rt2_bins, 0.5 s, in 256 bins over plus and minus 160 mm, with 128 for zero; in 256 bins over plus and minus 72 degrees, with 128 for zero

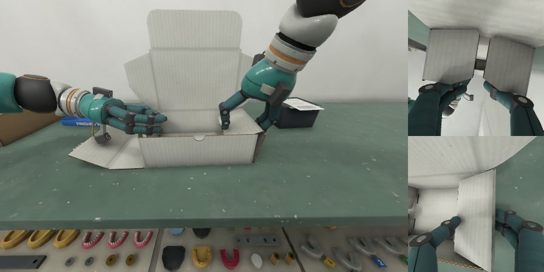R 488 -84 923, 38 22 -90, 16 -97 -18, 56, tips 0 -36 145, 12 39 147, -12 35 147. L 488 107 936, 5 -96 -27, 99 9 -12, 29, tips 0 22 145, 12 -24 146, -12 -24 146. Base. Head 0 30. Camera 197 0 1062, 87 0 -50, 0 -100 0

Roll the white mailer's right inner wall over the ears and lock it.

0 130 122 112 120 119 123 163 128 132 127 128 124 127 128 127 127 128 128 129 128 128 128 192 128 128 128 128 128 128 128 128 128 128 128 128 128 128
